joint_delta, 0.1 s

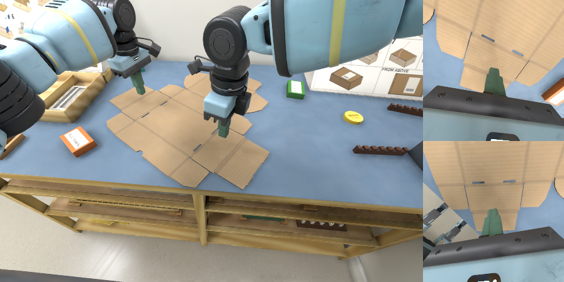R joints 149 6 -119 85 124 -69 -2, 512 2 954, 0 1 -100, 93 -38 0, 0. L joints 122 20 -85 38 87 -95 -94, 694 276 934, 0 0 -100, -93 37 -1, 0. Torso joints 369. Base. Camera 205 6 1267, 66 5 -75, 8 -100 0

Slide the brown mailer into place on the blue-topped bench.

R474492488481486514492501 L499502500504500500502500 B500500500
